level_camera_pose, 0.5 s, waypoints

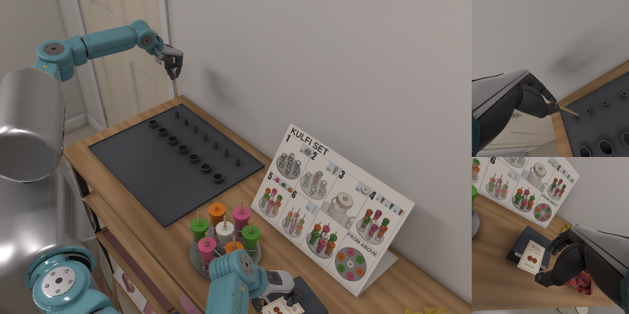R 91 933 544, 0 100 0, 95 0 32, 55, tips 15 12 124, 21 82 125, 4 82 126. L -213 861 1391, 0 100 1, -63 0 -77, 0, tips 15 -38 125, 16 -56 125, 6 -44 71. Base. Camera 1083, 0 67 74, 100 -1 0
R523733386500600500595500532055t500500500i500500500m500500500 L447715598500600501437500423000t500500500i500500500m500500500 B500500500

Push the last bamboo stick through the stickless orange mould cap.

R523733386500600500595500532056 L461711553500600500430500429000t500497499i500503499
